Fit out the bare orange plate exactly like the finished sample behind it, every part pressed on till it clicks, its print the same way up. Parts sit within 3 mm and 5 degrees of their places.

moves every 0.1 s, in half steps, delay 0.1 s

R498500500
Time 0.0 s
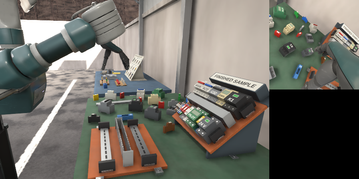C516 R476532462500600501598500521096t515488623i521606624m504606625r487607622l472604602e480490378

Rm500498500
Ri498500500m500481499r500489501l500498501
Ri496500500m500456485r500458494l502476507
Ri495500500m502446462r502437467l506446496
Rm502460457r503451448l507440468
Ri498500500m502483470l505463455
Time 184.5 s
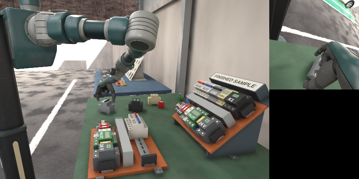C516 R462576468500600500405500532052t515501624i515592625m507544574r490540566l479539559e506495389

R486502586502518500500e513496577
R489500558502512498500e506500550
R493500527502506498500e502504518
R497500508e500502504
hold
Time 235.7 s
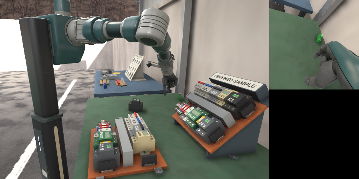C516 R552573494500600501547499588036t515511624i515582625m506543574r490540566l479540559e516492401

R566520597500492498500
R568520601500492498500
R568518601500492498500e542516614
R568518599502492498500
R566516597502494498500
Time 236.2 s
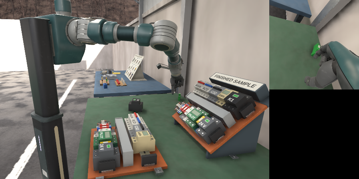C516 R569578519500600500541500591036t515511624i515582625m506543574r490540566l479540559e530497427

R559518588500494498500
R544512567500494498500
R529508543
R514502518
hold
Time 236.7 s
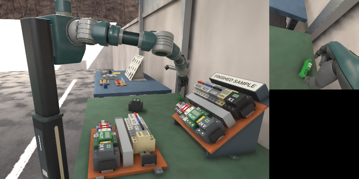C516 R583582540500600501536499593036t515511624i515582625m506543574r490540566l479540559e532504452

hold
R496498500
hold
R496500500t500502500i500497500
R496514500500498500500t500508500i500492500
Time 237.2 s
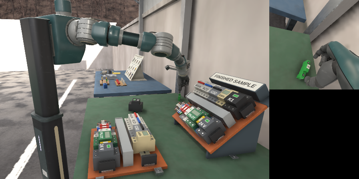C516 R584583540501600501537499593036t515512624i515582625m506543574r490540566l479540559e532505454

R494526501t500512500i500488500
R494528501t500511500i500488500
R496520498t500510500i500488500
R496510498t500510500
Rt500506500i500494500
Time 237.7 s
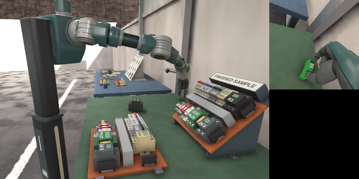C516 R584588541500600501536499593016t515525625i515567626m506543574r490540566l479540559e532508455

Rt500500499i500498499
Rt501505498i502491497m500500499r500500499
Rt501513496i502486495m501500497r500500497l500500497
Rt502518495i503484495
Ri502485495m500500497r500500497
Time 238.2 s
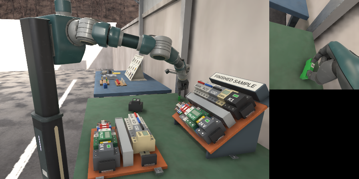C516 R584589541500600501536499593010t515528624i516562625m506543573r490540565l479540558e532509456

Rm500500497r500500497l501501498
R494496501m500500497l501501498
Rm500500497r500500497l501501498
R494494499m500500497l500500498
Rm500500497r500501497l500500498
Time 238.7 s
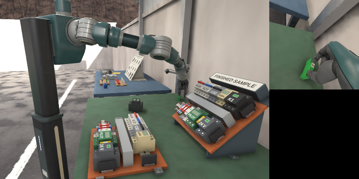C516 R584589541500600501536499593009t515529624i515562625m507543568r490540560l479541554e532508456

hold
Rm500501498r500501498l500501498
R494488499500498500500
R490470497500496500500e503484494
R473456491500484500500m500501499r500501499e503476473
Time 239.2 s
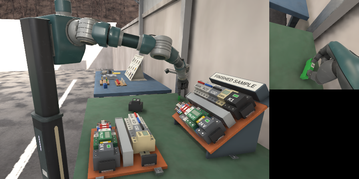C516 R583588541500600501535499594010t515529624i515562625m507544564r490541557l478541552e532508455

R447452480500468500500e503480453
R422456471500450500500e499488442
R403456465500436500500r499501499e497490442
R393458462500428502500e496490448
R389458461500424502500e495490454
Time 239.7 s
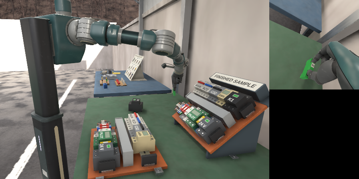C516 R569577535501600501503499600010t515529624i515562625m507545563r490542556l478542551e532502442

R391458462500426502500e493490461
R397460464500430502500e495492470
R414468468498442502500e498490484
R437476477498458500500e499494492
R460484487500474500500
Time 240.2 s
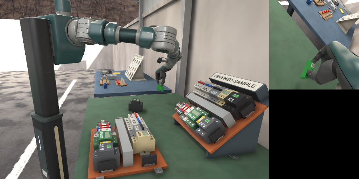C516 R544567525501600501444499583010t515529624i515562625m507545563r490542556l478542551e531499433

hold
hold
R496500500498500502500
hold
hold
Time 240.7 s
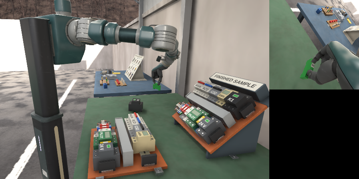C516 R539565524500600501435499576010t515529624i515562625m507545563r490542556l478542551e531499432

B498500500
B491497500
B482493500
B471489500
R497496492 B462486500
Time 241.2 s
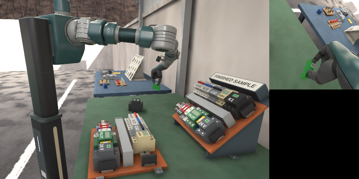C516 R538566521500600500435500576010t515529624i515562625m507545563r490542556l478542551e530499429

B454483500
B447481500
B442479500
B438478501
B436477501
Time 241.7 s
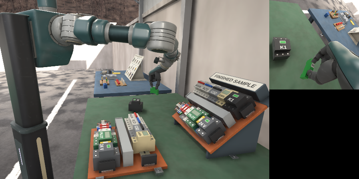C516 R531565495500600501435499576010t515529624i515562625m507545563r490542556l478542551e523499403

B434476500
B434476500
B436476500
B440478501
B444479500
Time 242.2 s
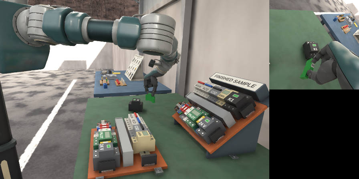C516 R522565460500600501435499576010t515529624i515562625m507545563r490542556l478542551e514499368

B450482500
B457484500
B466488501
B474491501
B484494500
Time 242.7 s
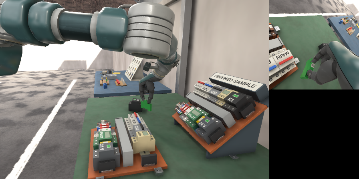C516 R515565434500600501435499576010t515529624i515562625m507545563r490542556l478542551e507499343

hold
hold
hold
hold
hold
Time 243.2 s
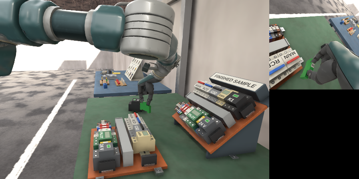C516 R514566431500600501435499576010t515529624i515562625m507545563r490542556l478542551e506499339

hold
hold
hold
hold
R479492492500488500500
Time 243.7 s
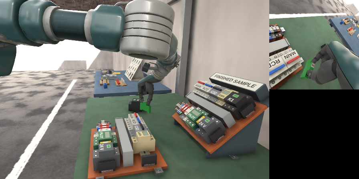C516 R514565430500600501435499576010t515529624i515562625m507545563r490542556l478542551e506499338

R460484483500474500500
R436486473500458500500
R420494469500448500500
R411500466500442500500
R409502464500438500500
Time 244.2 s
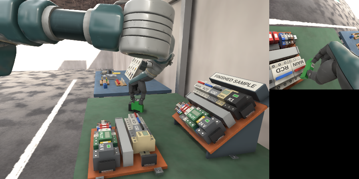C516 R502563425500600501417500556010t515529624i515562625m507545563r490542556l478542551e506499337

R405512461500436500500
R401522459500434500500e504504516
R403526461498434500500
R411524466498440500500
R435524475498458500500
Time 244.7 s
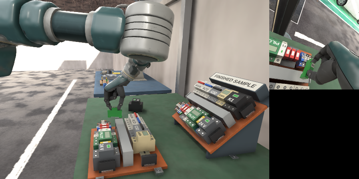C516 R478568415501600502400501501010t515529624i515562625m507545563r490542556l478542551e507500340

R462522484500476500500
R483514492500490500500
hold
hold
hold
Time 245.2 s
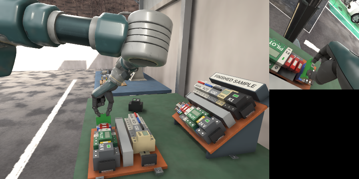C516 R469572411501600501402501479010t515529624i515562625m507545563r490542556l478542551e507502344

hold
hold
R500500500
hold
R498500500
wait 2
R499508492498500500500
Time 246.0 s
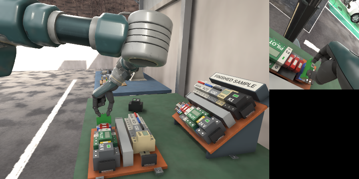C516 R470572412501600501402501479010t515529624i515562625m507545563r490542556l478542551e507503344

R500518486496500502500
R501520488
R500516496
R498512500
R496510502
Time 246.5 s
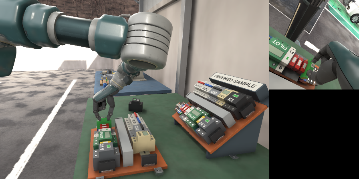C516 R470576410499600499402499479010t515529624i515562625m507545563r490542556l478542551e507504344

R496508502
R496508502
R496508500
R496508500
R498506500
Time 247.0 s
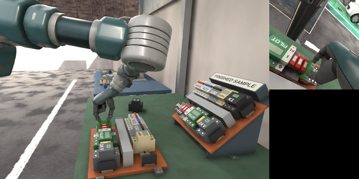C516 R470579410499600499402499479010t515529624i515562625m507545563r490542556l478542551e507505345

hold
hold
hold
R498500498
R498506498
R496510498
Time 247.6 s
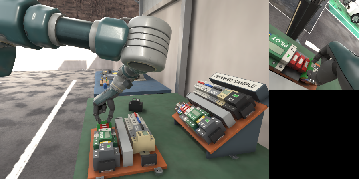C516 R470580410499600499402499479010t515529624i515562625m507545563r490542556l478542551e507505345

R496510500
R498510500
R498510498
R496512498
R496510498
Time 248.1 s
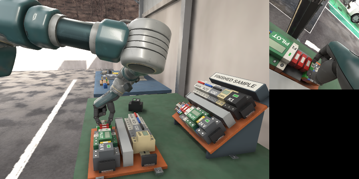C516 R470583410499600499402499479010t515529624i515562625m507545563r490542556l478542551e507506345

R498510500
R498510500
R498508498
R496504498
hold
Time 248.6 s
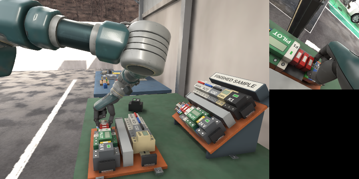C516 R470585410499600499402499479010t515529624i515562625m507545563r490542556l478542551e506507346

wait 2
R498512498
R498522496498500498500
R500530496
R500538496
R499538494
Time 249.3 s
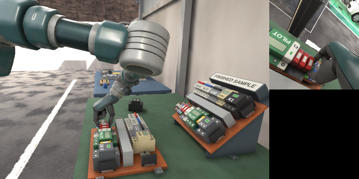C516 R470586410500600499402500479010t516529624i515562625m507545563r490542556l478542551e506508346

R499536494
R502528496
R502516498
R500506498e500496502
R498498498500500502500
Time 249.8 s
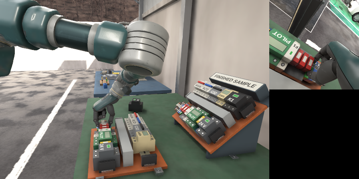C516 R470586410501600499402500479010t516529624i515562625m507545563r490542556l478542551e506508346

R498496498
hold
Rt501515496i503483495r500501500
R496496500
Rt501511497i502487496
Rt500504499i500496499r500499500
R498496500t500500499i500501500
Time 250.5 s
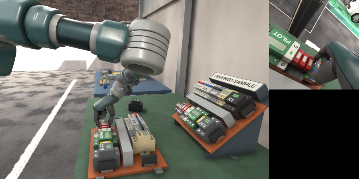C516 R470585410500600499402499479010t515529624i515563625m507545563r490543556l478542551e507507346

R498494500t500499500i500502500
R498490500t500499500i500502500
R498476502500502500500t500498500i500502499
R499464506500508500500t500495500i500505500m500500502r500500501l500499501
R506464519500526498500t500489500i500511500m500499505r500498503l500499504
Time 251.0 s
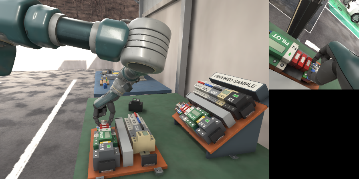C516 R470582411500600499402499480014t515526624i515566625m507545563r490542556l478542551e507506346

R512474537500548498500t500485500i500515500m500498507r500499506l500499503
R521488556500570498500t500483500i500518500m500499507r500499504l501499505
R526496567500586498500t500484500i500516500m499500506r500500503l501499504
R531498573502596498500r500500502l501499504e498490486
R531498575502598498500t500495500r500500502
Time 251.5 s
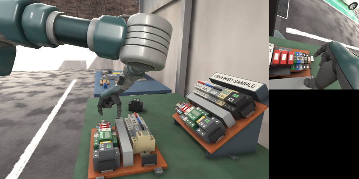C516 R476577423500600498407501536048t515504624i515590625m506544573r490540562l478539557e506504342

R528500571502594498500m500500501r500500502
R524500568502588498500r500500502l500500501
R524500564502582498500r500500502
R521500562502576498500
R519500560502574498500r500500501e499530524
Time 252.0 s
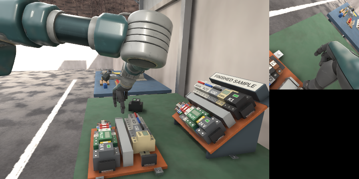C516 R484577441499600499461501592052t515501624i515592625m506544574r490540565l478539560e507503343

R519500562502578496500e493558527
R524502564502584496500e486578536
R528502569502590496500e485574558
R531502573500596496500
R531500577500598496500
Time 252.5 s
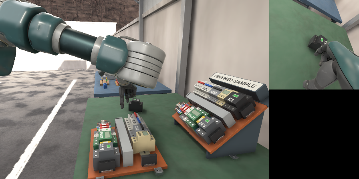C516 R491577458499600500533501594052t515501624i515592625m506544574r490540566l478539560e505516353

R529500579502600496500
R529500577502600496500
R529500577500600496500e448526637
R529500575500596498500e442504642
R527498573500592496500e434492639
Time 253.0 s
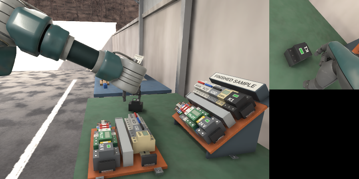C516 R500578481499600501597501525052t515501624i515592625m506544574r490540566l478539560e493528391

R521498558500576496500e435488616
R513496541500554498500
R508498519500532498500
hold
R498498498
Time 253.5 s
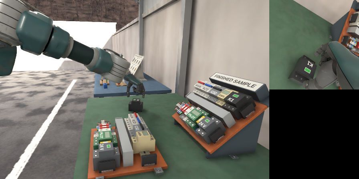C516 R504578490500600501598501483052t515501624i515592625m506544574r490540566l478539560e482526409

hold
Rt500502500i500499500
R496512500t500508500i500493500
R498532498500498500500t500513500i500488500
R498538496t500512500i500488500
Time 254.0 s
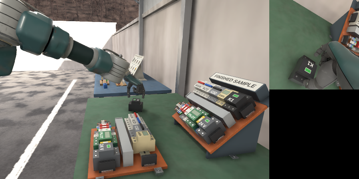C516 R504579490500600501599500483045t515506624i515588625m506544574r490540566l478539560e481526410

R498532496t500511500i500488500
R498516498t500510500i500490500
R498506498i500495500
Rt500498500
Rt501504499i501491498m500500498r500500499l500500499
Rt501511498i501485497m500500497r500500497l501500497
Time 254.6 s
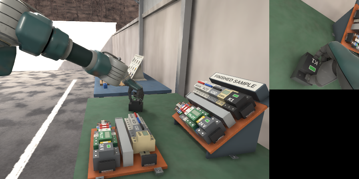C516 R504585490500600501599500483027t515518625i515575626m506544574r490540566l478539560e480529409

Rt502516497i502483496m500500497
R494484497500496498500t501518497i502483497m500500497r500500497l501501497
R489464491500492498500m500500497r500500497l501500497
R480454470500476500500i502483496m500500497l500500498
R465454446500456500500m500500497r500500497l500500498e561496418
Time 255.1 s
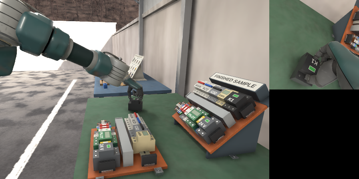C516 R503582489501600501599500486025t515518624i516573626m506544570r490540562l479540556e482528408

R452462421500438500500e570494391
R445466406500426500500m500500497r500501497l500501498e570488373
R441466396498416500500e564476360
R445466390498408502500m500500497l500501498e556460346
R452464385498402502500m500501498r500501499e545444336
